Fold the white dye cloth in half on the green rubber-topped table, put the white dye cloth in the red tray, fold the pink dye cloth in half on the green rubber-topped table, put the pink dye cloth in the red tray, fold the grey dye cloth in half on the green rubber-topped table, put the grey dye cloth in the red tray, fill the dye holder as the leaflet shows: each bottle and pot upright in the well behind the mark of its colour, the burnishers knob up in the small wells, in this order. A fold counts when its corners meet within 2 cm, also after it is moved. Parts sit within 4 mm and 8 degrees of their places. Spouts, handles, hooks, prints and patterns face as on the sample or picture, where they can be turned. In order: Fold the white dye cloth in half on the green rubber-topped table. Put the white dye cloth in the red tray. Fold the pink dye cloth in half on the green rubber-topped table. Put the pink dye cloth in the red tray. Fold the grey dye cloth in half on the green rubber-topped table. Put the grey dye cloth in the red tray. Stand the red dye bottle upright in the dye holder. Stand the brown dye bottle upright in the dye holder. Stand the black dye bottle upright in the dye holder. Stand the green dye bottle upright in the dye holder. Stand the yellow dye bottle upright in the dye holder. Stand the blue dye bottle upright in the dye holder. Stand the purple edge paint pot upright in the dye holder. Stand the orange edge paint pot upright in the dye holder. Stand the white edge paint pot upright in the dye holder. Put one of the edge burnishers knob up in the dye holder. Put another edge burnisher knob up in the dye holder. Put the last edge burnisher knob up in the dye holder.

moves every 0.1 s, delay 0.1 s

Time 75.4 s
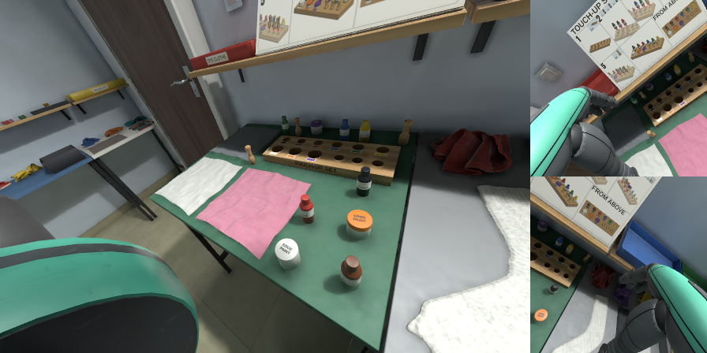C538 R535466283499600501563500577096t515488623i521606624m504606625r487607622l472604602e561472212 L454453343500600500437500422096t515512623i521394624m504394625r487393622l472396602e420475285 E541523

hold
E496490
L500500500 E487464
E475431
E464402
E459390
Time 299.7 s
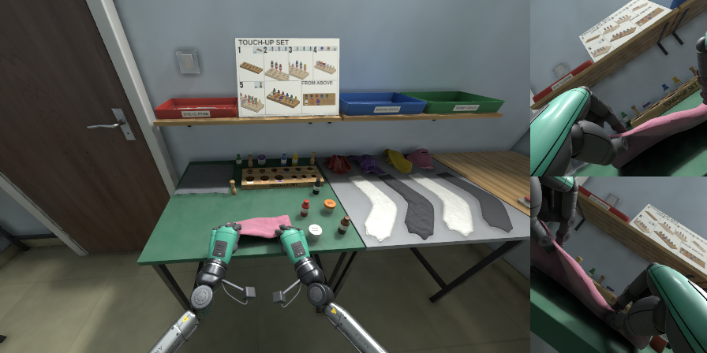C536 R510630347471557577480418553000t515539626i517552626m507543567r490540560l479539554e577605231 L476623345515558580490582443000t516461624i518447625m506455563r490457556l478458551e418605223 E500528

R501489504m500500497e503498502 L499496503
R501484505498500499500m500501498r500501498l500501499e494502496 L499493505499501501500
R500483506498500499500l500501499e489505493 L499492505e503501502
R500482506498500499500m500501499r500501499e492504497 L500492506498501500500e503502503
R500481507m500501499r499502499l500501499e501499505 L500491506498501500500
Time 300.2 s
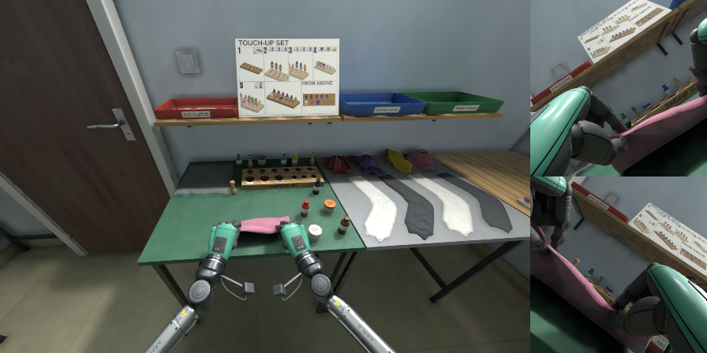C536 R510624350472560575479420556000t515539626i517552626m507544564r490541557l478541552e576605231 L475621347515559579489581442000t516461624i518447625m506455563r490457556l478458551e418606224 E500528

R501480508498500500500e513493515 L500488508498501501500
R500480508497501499500 L500487508498501501500
R500480509497501499500 L500485510497501501500
R500479512496500498500 L500482512496501501500
R500478514495500498500 L500479514495501501500
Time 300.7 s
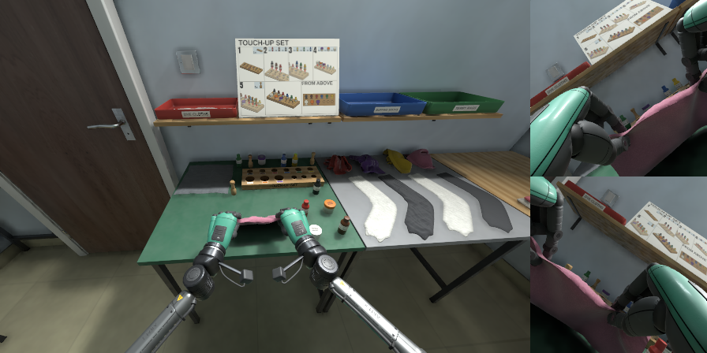C536 R510614354473563573478422559000t515539626i517552626m507545563r490543556l478542551e585599242 L475614351516563576487578439000t516461624i518447625m506455563r490457556l478458551e412603233 E500528

R500477515494501498500 L500476515494501501500
R500476512494501498500 L500473513494501501500
R500473508495501498500 L500471510495501501500
R500471504 L501470506497501501500
R500469501498500500500 L501469503498501500500
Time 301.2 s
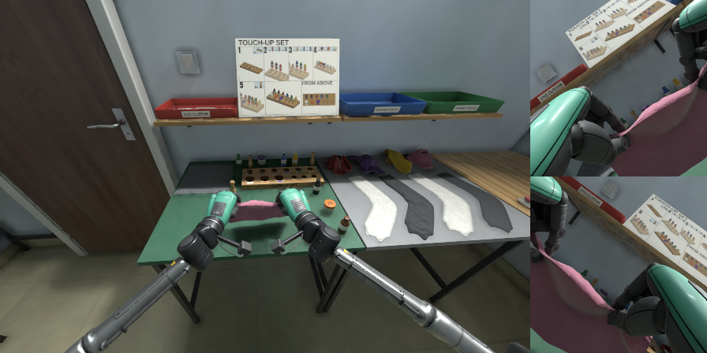C536 R513606355476570567476429566000t515539626i517552626m507545563r490543556l478542551e596594252 L478605352514570570485572432000t516461624i518447625m506455563r490457556l478458551e409600241 E500528

R501467500499501500500e509485515 L501467501
R501465501e507485515 L500465501500501500500
R501465501e505486513 L500464502
R500463501500501500500e503486513 L501463502500501500500
R501462500e502486514 L501463501500501500500
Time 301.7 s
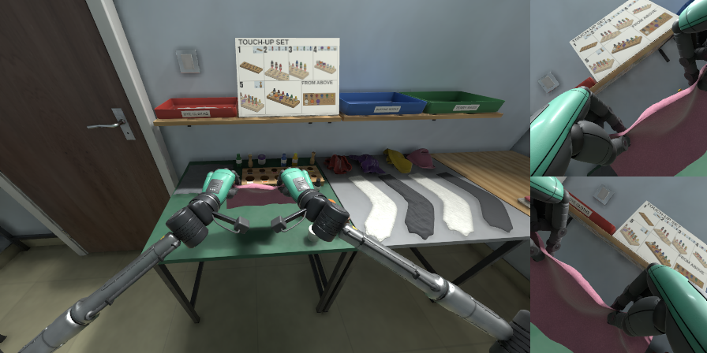C536 R511585360477571567477430567000t515539625i517552626m507545563r490543556l478542551e595584262 L476585359516570569483571431000t516461624i518447625m506455563r490457556l478458551e401591254 E500528

R501462500500501500500e502486514 L501462500500501500500
R501462500e501486514 L501462500500501500500
R501462501500501500500e500485514 L501462500500501500500
R501463500 L501463500501501500500
R501464500501501500500 L501464499
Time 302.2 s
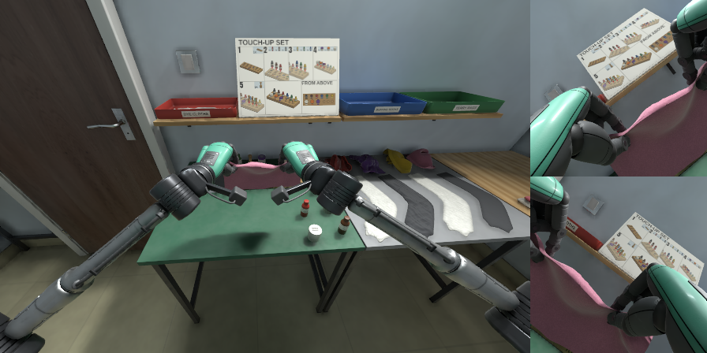C536 R511565361479571567479430568000t515539625i517552626m507545563r490543556l478542551e596576269 L476565359517571569482571432000t516461624i518447625m506455563r490457556l478458551e400584264 E500528

R501465499502501501500 L502465499502501499500
R502466499502501501500 L502465499
R502467499502501501500 L501467500502501500500e501486515
R501468499 L501468499502501500500e501485515
R501470499502500500500 L501470499e503487514
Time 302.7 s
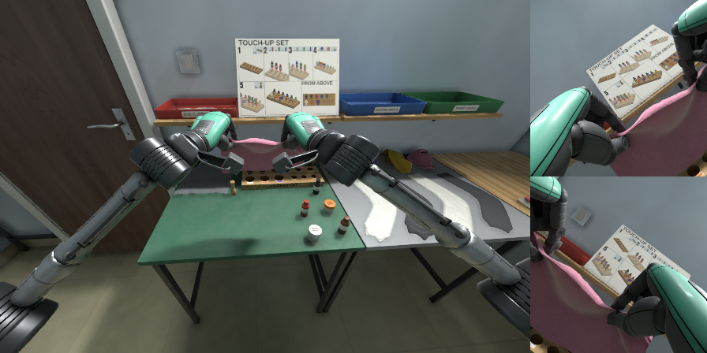C536 R512546361479569569481427566000t515539626i517552626m507545563r490543556l478542551e594569276 L477545359519568571481573434000t516461624i518447625m506455563r490457556l478458551e401576273 E500528

R502471499 L502471499501501499500e504489513
R502473499502501500500 L502473499502501499500e504489512
R502475499e498487508 L502475499e504489511
R501475499501501501500e498487507 L501476500501500500500
R501476498501500501500e498488507 L501476499501500500500
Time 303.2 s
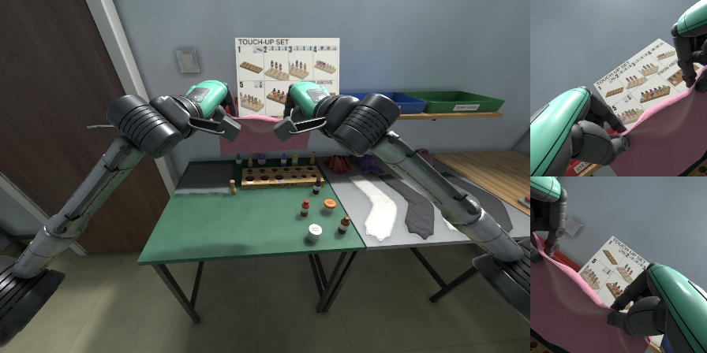C536 R513531360480567571481426564000t515539626i517552626m507545563r490543556l478542551e593562281 L478531359520567572482575436000t516461624i518447625m506455563r490457556l478458551e404570280 E500528

R501479498501500500500 L501478499
R502480499501501500500 L501480499502501499500
R502480499 L501480499
R501482498501500500500 L501482499
R501482498502500500500 L502482499501500500500
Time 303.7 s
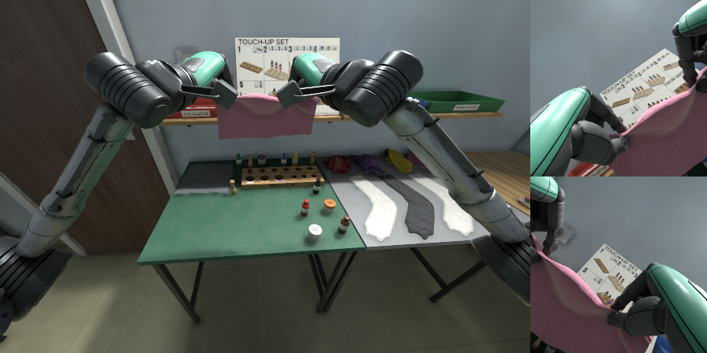C536 R516524354479566572481425563000t515539626i517552626m507545563r490543556l478542551e595562280 L482524353521565573482576438000t516461624i518447625m506455563r490457556l478458551e410569278 E500528

R501482499 L502482499
R501486499 L501486499
hold
hold
R500500500
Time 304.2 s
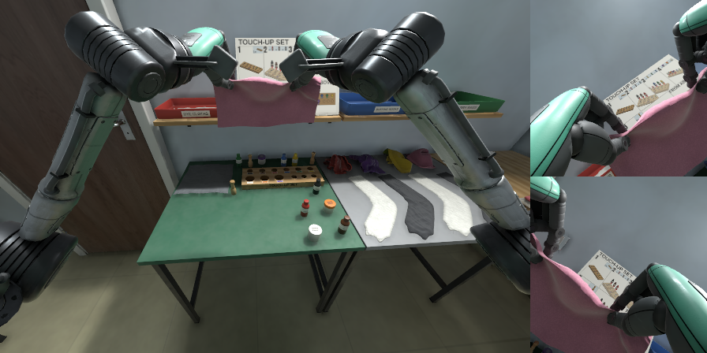C536 R517518354479565573481424562000t515539626i517552626m507545563r490543556l478542551e594559281 L482518353520564574482577438000t516461624i518447625m506455563r490457556l478458551e412566280 E500528

hold
hold
hold
hold
B503504501
